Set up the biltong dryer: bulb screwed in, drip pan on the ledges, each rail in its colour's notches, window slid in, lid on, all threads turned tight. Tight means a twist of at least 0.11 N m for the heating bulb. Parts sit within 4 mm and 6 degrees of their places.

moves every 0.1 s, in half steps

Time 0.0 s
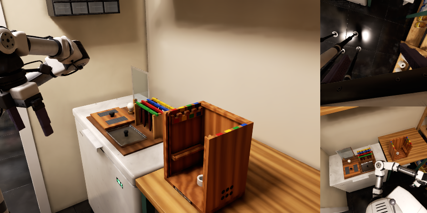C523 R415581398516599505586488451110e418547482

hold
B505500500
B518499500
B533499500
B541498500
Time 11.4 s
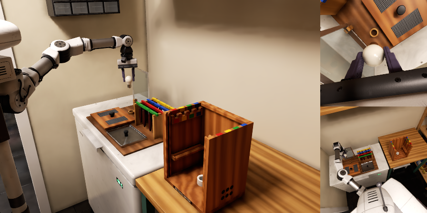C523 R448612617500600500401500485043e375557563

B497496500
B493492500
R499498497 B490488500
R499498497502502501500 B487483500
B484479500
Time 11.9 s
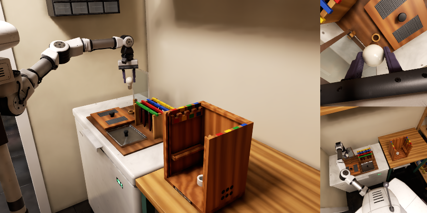C523 R450612609500600500401500486043e377557556

B480476500
B477472500
B475469500
B473466500
B471464500
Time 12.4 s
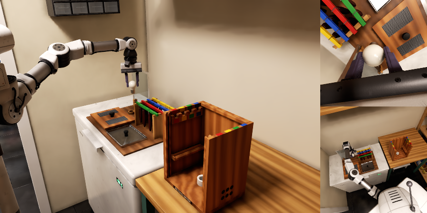C523 R456612589500600500401500486043e383557537

B470462500
B468460500
B467458500
B466457500
B465456500
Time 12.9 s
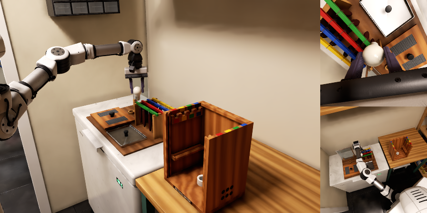C523 R465612561500600500401500486043e392557510

B465456500
B465457500
B466458500
B467459500
B468460500
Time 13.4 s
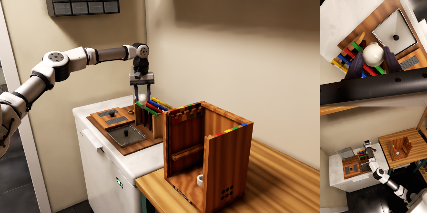C523 R474612533500600500401500486043e401557481

B469461500
B471464500
B474467500
B476470500
B478473500
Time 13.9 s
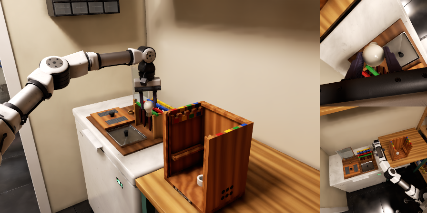C523 R482612510500600500401500486043e409557458

B481476500
B484480500
B487484500
B491488500
B494492500
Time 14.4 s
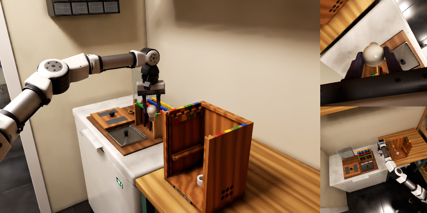C523 R485612499500600501401500486043e413557445

hold
hold
R499500502
hold
hold
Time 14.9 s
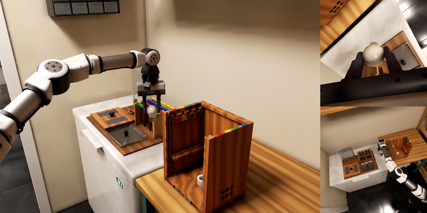C523 R486612499500600500401500486043e413557444

R497502493500494500500
R493504486500488500500
R489506476500482500500e468492506
R487510465500476500500e460498510
R485512460497470501500e456502510
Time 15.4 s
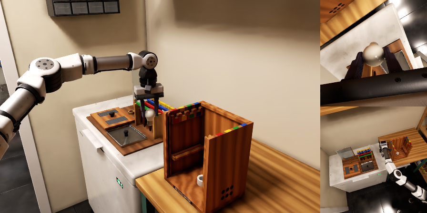C523 R483614492500600501404500470043e407555446

R482512458497466501500e456502510
R481514455500464500500e453504510
R481514455500464500500e456508510
R481514455497464501500e461512508
R480514457497464501500e464512508
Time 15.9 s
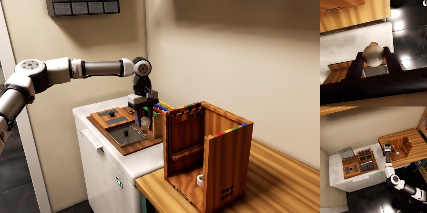C523 R478618480500600500420500440043e395557448

R482514458500464500500e466506505
R483512456500464500500e469506504
R483512456499466502500e469512504
R481514455499464502500e473506502
R482514453499464502500
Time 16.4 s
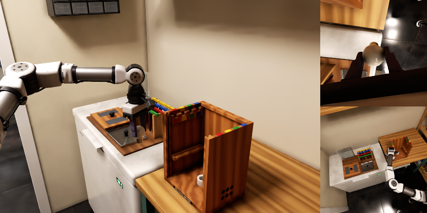C523 R473622468500600500444500417043e386559449

R485514450500464500500
R490514441498464499500e482510503
R497514434497466501500e487518506
R509514420499468502500e506502502
R521512409500472500500
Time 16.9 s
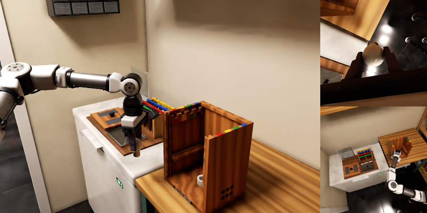C523 R473626449500600500473500404043e383559449

R537506405500482500500
R548502410e558520506
R563502419e574532507
R575502434
R589500462500498500500
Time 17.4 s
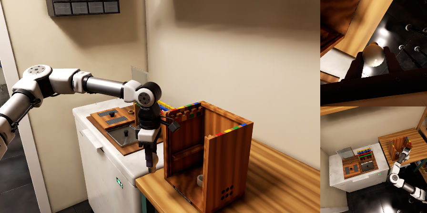C523 R490627428500600500478500402043e400561449

R597500493
R596502524498500499500
R592504545
R591504554
R588504556
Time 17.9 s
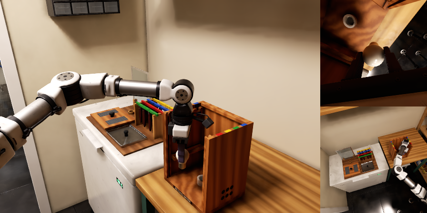C523 R516627437500600499479499402043e424566443

R579504551
R566502545
R549502534
R531502522
R515500514
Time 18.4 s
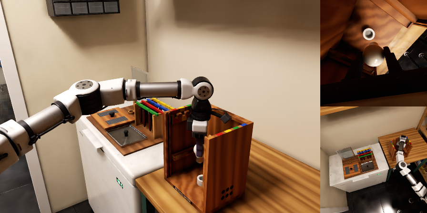C523 R530628445500600500479500402043e440571435

hold
hold
hold
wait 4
R505510503
R508524505
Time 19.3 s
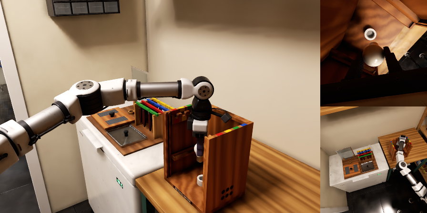C523 R530628446500600500479500402043e440571435

R513540506500498500500
R514550504
R511550505
R509546504
R505538503
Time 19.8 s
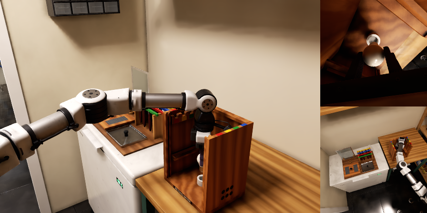C523 R533640447500600500480500402043e444578433

R502528501
R500514500
R500504500
hold
hold
R500502500
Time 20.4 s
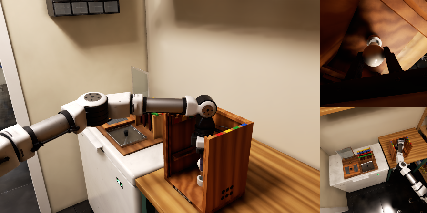C523 R533644448500600500480500402043e444580433

R499506497
R499510497
R498512499
R500512500
R500512500
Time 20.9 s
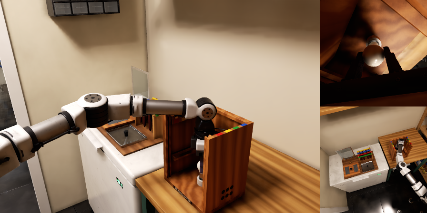C523 R533647447500600500480500402043e444581434

R500510500
R500510500
R500508500
R500508500
R500508500
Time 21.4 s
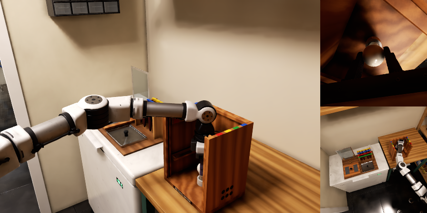C523 R533650447500600500480500402043e444583434

R500506500
hold
hold
hold
R502502501500506500500
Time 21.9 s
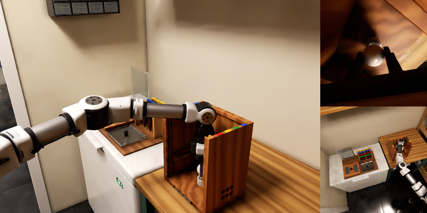C523 R533650447500600500480500402043e444583434

R501502503500546500500
R501502503501588498500
R502502501501608498500
R502502501501612498500
R500502500502612497500
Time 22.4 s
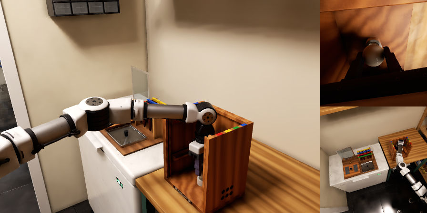C523 R533651447499600500418499442043e445584433

R501502503500612496500
R499502502499610497500
R500500500502610497500
R500500500502612497500
R500500500499604497510
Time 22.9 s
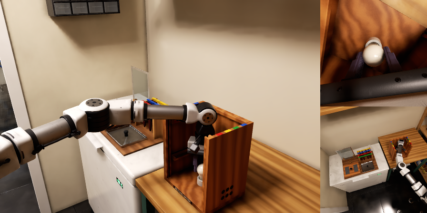C523 R533651447499600501409499542043e445585434

R499500502499564497508
R499500502499522497500
hold
R501500498498492499500
R501500498500454500500
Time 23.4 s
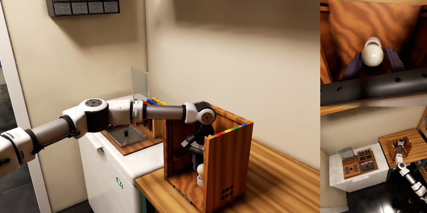C523 R533651447500600500423500564051e444586434

R501500498499412502500
R500500500499392502500
R500500500499390502500
R500500500499390502500
R500500500499390502500
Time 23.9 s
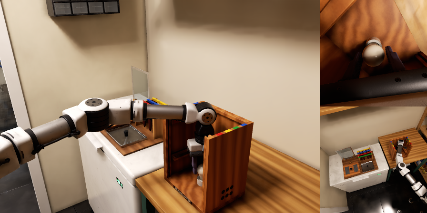C523 R533651447500600500403500476051e444585434

R500500500501388503500
R500500500501388503500
R500500500500390500500
R500500500500398500500
R500500500499436502500
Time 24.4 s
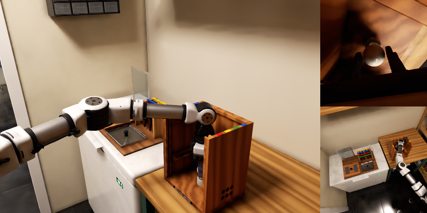C523 R533651447500600500470500405051e444584434

R500500500500476500500
R500500500
R500500500500500500488
hold
hold
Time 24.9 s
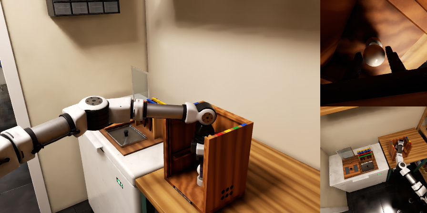C523 R533651447500600500481500402051e444583434

hold
hold
hold
hold
hold
R499500502501548498500
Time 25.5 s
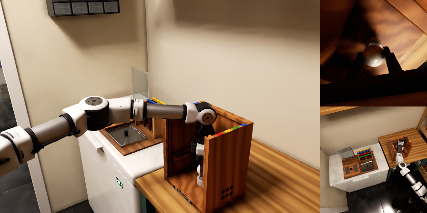C523 R533651447500600500476500403043e444584434

R499500502501594498500
R501500503501608498500
R501500503501610498500
R501500503501612498500
R499500502502610497500
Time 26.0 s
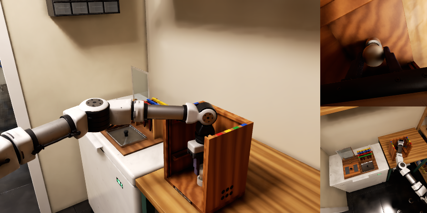C523 R533651447499600500404499471043e445585433

R499500502502610497500
R501500503500612496500
R501498503500612496500
R499498502500602496510
R499498502499564497508
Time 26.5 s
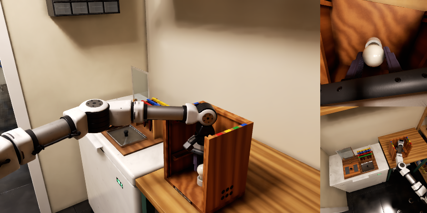C523 R533651447499600500422499563043e444586434

hold
hold
hold
hold
R501502498500494500500
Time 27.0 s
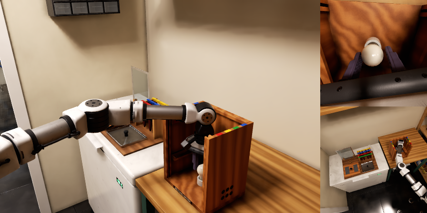C523 R533651448500600500424500565051e444586434

R501500498500454500500
R501500498500412500500
R500500500499394502500
R500500500499390502500
R500500500499388502500
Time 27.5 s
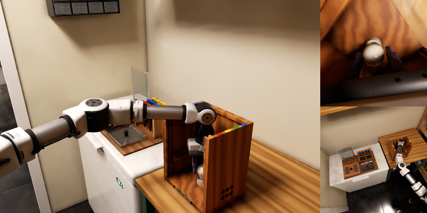C523 R533651447500600500401500486051e444585434

R500500500499388502500
R500500500499390502500
R500500500501390503500
R500500500501390503500
R500500500500396500500
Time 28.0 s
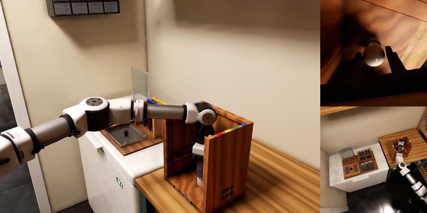C523 R533651447500600500462500408051e445584433

R500500500500434500500
hold
hold
R500500500500500500488
hold
R500502500
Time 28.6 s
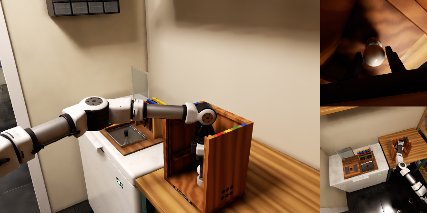C523 R533651447500600500480500402051e444584434

hold
hold
hold
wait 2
R499500502500548500500
R499500502501594498500
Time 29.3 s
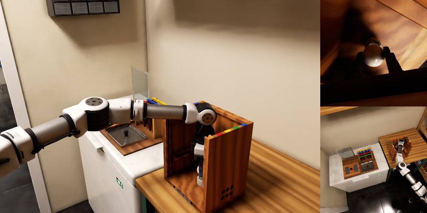C523 R533651447500600500457500410043e444584434

R499500502501608498500
R501500503501610498500
R501500503501612498500
R502500501501610498500
R499500502500610496500
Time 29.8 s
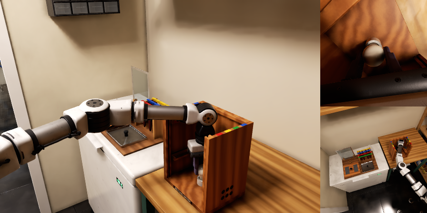C523 R533651447499600500400499491043e445585433

R499498502500612496500
R499498502500612496500
R499498502499602497510
R499498502499564497508
hold
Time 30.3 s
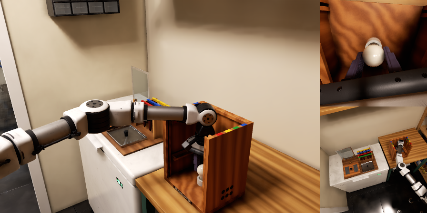C523 R533651447499600500425499566043e445586434

hold
hold
hold
R502500497500494500500
R501500498500454500500
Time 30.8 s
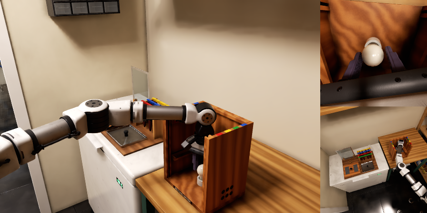C523 R533651447500600500421500561051e444586434

R500500500500412500500
R500500500499392502500
R501500498499390502500
R500500500499390502500
R500500500499390502500
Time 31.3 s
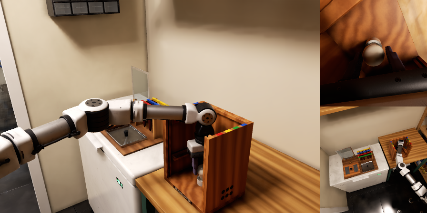C523 R533651447500600500406500466051e444585434

R500500500499388502500
R500500500499388502500
R500500500499390502500
R500500500501398503500
R500500500502436501500
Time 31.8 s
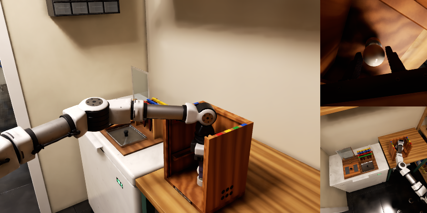C523 R533651447500600500476500403051e445584433

R500500500500476500500
hold
R500500500500500500488
hold
R500502500
hold
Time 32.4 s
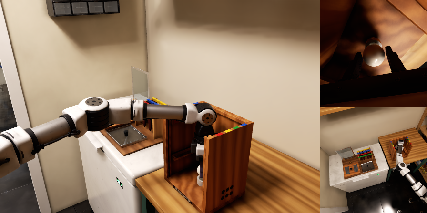C523 R533651447500600500480500402051e444584434

hold
hold
hold
hold
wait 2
R501500503501548498500
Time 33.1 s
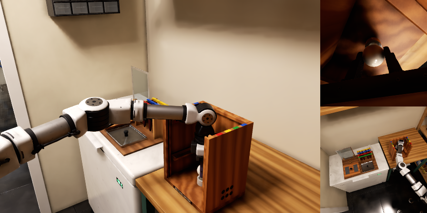C523 R533651447500600500476500403043e444584434

R501500503501594498500
R501500503501610498500
R502498501501610498500
R502498501501610498500
R500498500500610496500
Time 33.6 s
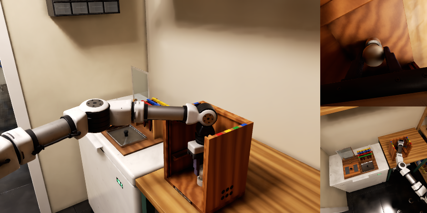C523 R533652447499600500404499470043e445585433

R499498502500612496500
R499498502500612496500
R499498502500610496500
R500498500500602496510
R500498500499564497508
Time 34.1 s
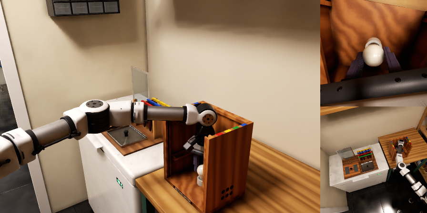C523 R533652447499600501422499563043e445586434

R499498502499524497500
hold
R500500500498492499500
R501500498499454502500
R501500498499412502500
